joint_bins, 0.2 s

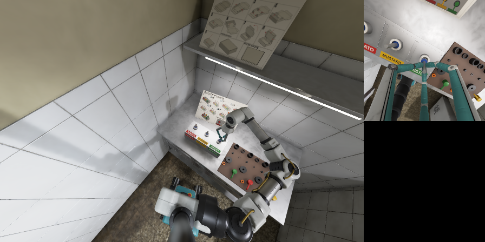R joints 81 43 -72 94 -96 102 -21, 526 -157 209, 0 0 -100, -32 -95 0, 6, tips 0 -9 198, 7 5 199, -9 5 199. Torso joints 434. Base. Camera 49 14 1096, 51 17 -85, 31 -95 0

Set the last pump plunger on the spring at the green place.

129 125 127 124 128 131 127 0 128 128 128 128 128 128 128 128 128 128 128 128 128
